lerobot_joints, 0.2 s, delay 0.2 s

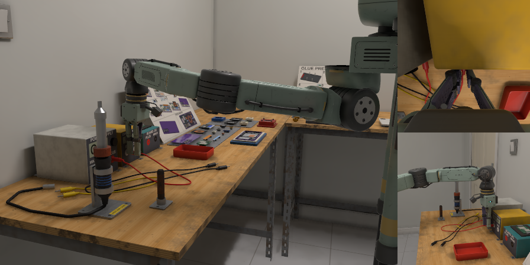R joints -47 98 87 77 -96 -92 -35, 834 90 817, 5 1 -100, 9 -100 0, 10. Torso joints 558. Base. Camera 156 1048 1121, 42 -88 -21, -90 -43 0
{"j1.pos": -47.2, "j2.pos": 98.3, "j3.pos": 87.4, "j4.pos": 76.7, "j5.pos": -95.6, "j6.pos": -92.0, "j7.pos": -34.9, "grip.pos": 9, "t1.pos": 557.6, "forward.pos": 0.0, "left.pos": 0.0, "turn_left.pos": 0.0}

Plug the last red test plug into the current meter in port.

{"j1.pos": -46.2, "j2.pos": 98.0, "j3.pos": 87.5, "j4.pos": 74.7, "j5.pos": -94.7, "j6.pos": -91.1, "j7.pos": -34.0, "grip.pos": 0, "t1.pos": 557.5, "forward.pos": 0.2, "left.pos": 0.0, "turn_left.pos": 0.0}
